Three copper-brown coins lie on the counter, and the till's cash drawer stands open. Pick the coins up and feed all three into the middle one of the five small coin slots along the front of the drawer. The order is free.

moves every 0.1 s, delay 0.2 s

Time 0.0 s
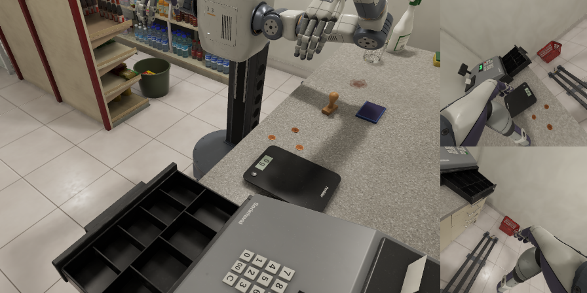C541 R465578486500600500440500420096t515488623i521606624m504606625r487607622l472604602e424559561 L564580443500600500560500580096t515512623i521394624m504394625r487393622l472396602e627589495

hold
B501500503
B503500509
B506500519
B508500529
B511500538
B514499547
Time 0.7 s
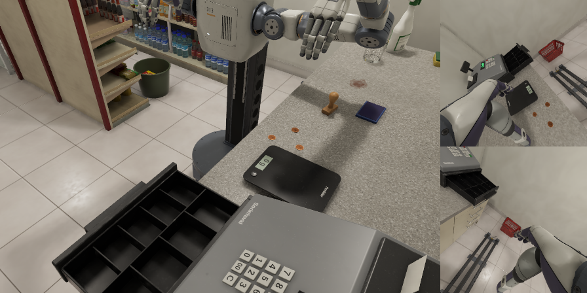C541 R468578482500600500443500418096t515488623i521606624m504606625r487607622l472604602e425559558 L568579443500600500557500582096t515512623i521394624m504394625r487393622l472396602e629589497

B518499555
B520498562
B522497568
B524496574
B525494577
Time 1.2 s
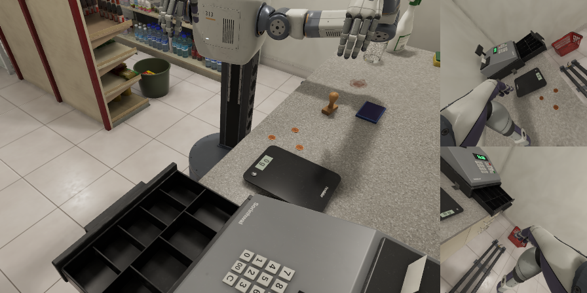C541 R485578466500600500459500409096t515488623i521606624m504606625r487607622l472604602e428559534 L591580447500600500540500591096t515512623i521394624m504394625r487393622l472396602e640589510

B525492580
B526490584
B526488584
B525487584
B524486583
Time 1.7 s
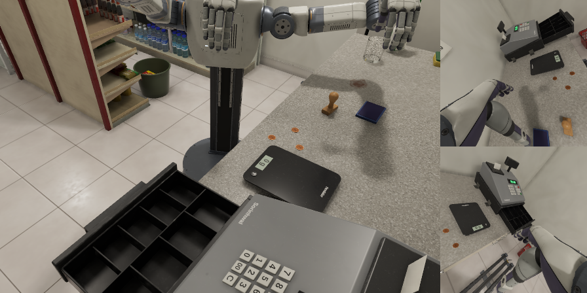C541 R513578450500600500488500401096t515488623i521606624m504606625r487607622l472604602e439559498 L621580462500600500512500599096t515512623i521394624m504394625r487393622l472396602e649589535

B522485580
B520485576
B517485571
B514485566
B512486559
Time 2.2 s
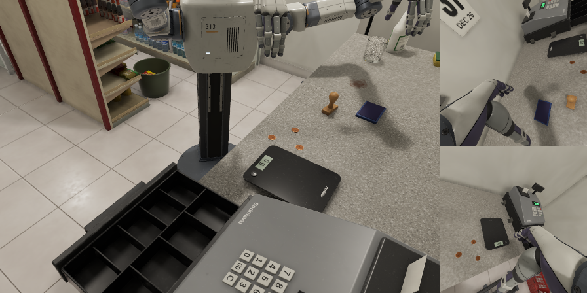C541 R542578444500600500517500401096t515488623i521606624m504606625r487607622l472604602e457559468 L641580487500600500483500599096t515512623i521394624m504394625r487393622l472396602e647589565

B510488551
B508490543
B506492534
B504494525
B503496515
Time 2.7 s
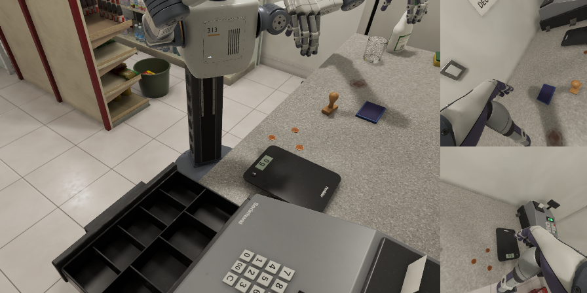C541 R558578446500600500534500406096t515488623i521606624m504606625r487607622l472604602e473559453 L647580506500600500466500594096t515512623i521394624m504394625r487393622l472396602e638589587

hold
hold
hold
hold
hold
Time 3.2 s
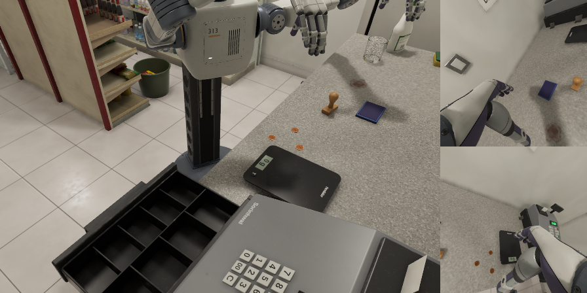C541 R562578447500600500539500408096t515488623i521606624m504606625r487607622l472604602e477559450 L649580512500600500461500592096t515512623i521394624m504394625r487393622l472396602e635589592

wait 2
Rm500498500
Ri498500500m500481499r500489501l500498501
Ri496500500m500456485r500458494l502476507
Ri495500500m502445462r502437467l506446496
Rm502460457r503450448l507439468
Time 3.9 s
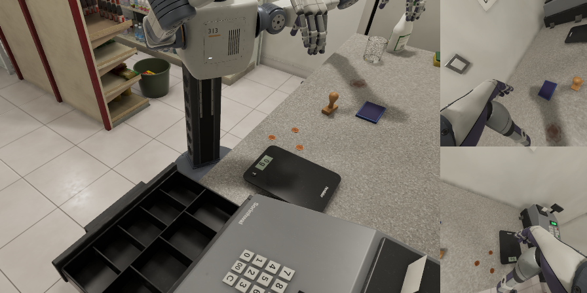C541 R562578447500600500539500408096t515488623i520606624m504593625r487599622l472602603e477559450 L649580512500600500461500592096t515512623i521394624m504394625r487393622l472396602e635589592

Ri498500500m502483470l505462455
Rl501489465
Rm500499494l500501487
Rt500501500i500499500m500500495r500501495l500502494
R501507500500499500500t500512501i500489501e497500499
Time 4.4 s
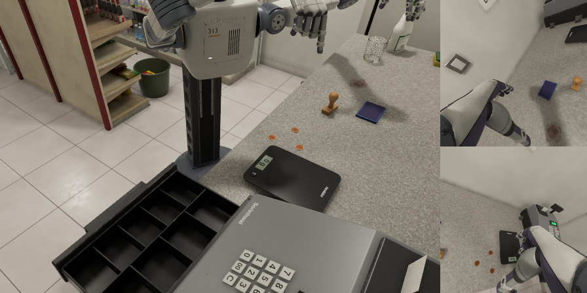C541 R562578447500600500539500408072t515488623i515605624m506543579r490539571l478538564e477559450 L649580512500600500461500592096t515512623i521394624m504394625r487393622l472396602e635589592

R501517500500497500500t500515501i500487501e493500498
R502529500500494500500t500513499i500485495e491506493
R503538499500492500500t500511493i500486487e491515488
R504547499500489500500t500513484i500487483
R504552499500486500500t501510485i501490489
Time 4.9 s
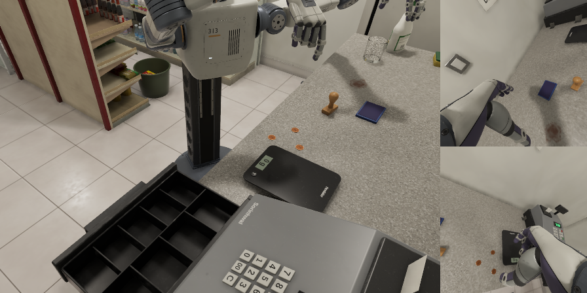C541 R563584447500600500543500410050t515502624i515590624m506544574r490540566l479539560e475560449 L649580512500600500461500592096t515512623i521394624m504394625r487393622l472396602e635589592

R505555499500483500500t501510489i501490495
R505556499500482500500t500506497i500501500
R505555500501482500500t500508497i501493497m500500498r500500498l500500498
R504554500501484500500t500504500i500496500m501500500r500500499l500499500
R504555500500486500500i501495500m500500501
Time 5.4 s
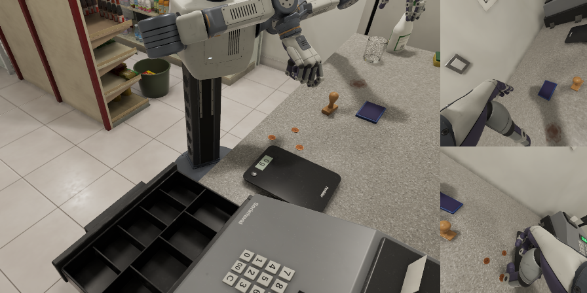C541 R565610447500600500564500423024t516519607i516573608m506544574r490540566l479539560e470574440 L649580512500600500461500592096t515512623i521394624m504394625r487393622l472396602e635589592

R505554499500488499500i500499501m500500501r500500501
R505548499500492499500t500501499i500497499
R504542500500496500500t501509497i502490496m500500497r500500498l501501498
R502531500t500501500i500499500m500500499r499500500l501501500
R502522500i499504502m500500501r500500501
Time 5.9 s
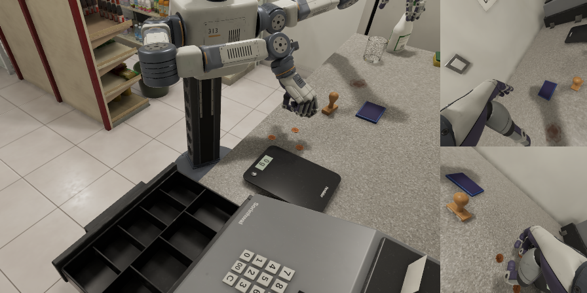C541 R568639447500600500580500441017t516524606i517567607m506544574r490540566l478538560e468591435 L649580512500600500461500592096t515512623i521394624m504394625r487393622l472396602e635589592

R501513500t500497501i499506502l500500501
hold
hold
hold
R500504500
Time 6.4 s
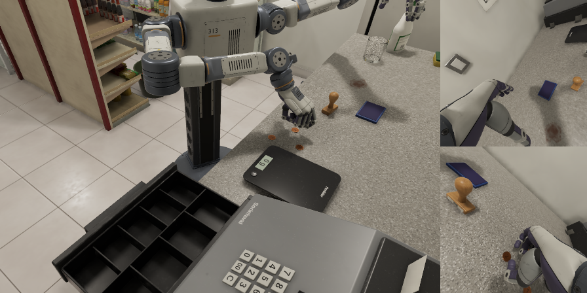C541 R568648447500600500581500441016t517525606i517569608m506544574r490540566l479539560e469596435 L649580512500600500461500592096t515512623i521394624m504394625r487393622l472396602e635589592

R500509500
R500513501
R501513501
R500512501
R500510500
R500507500
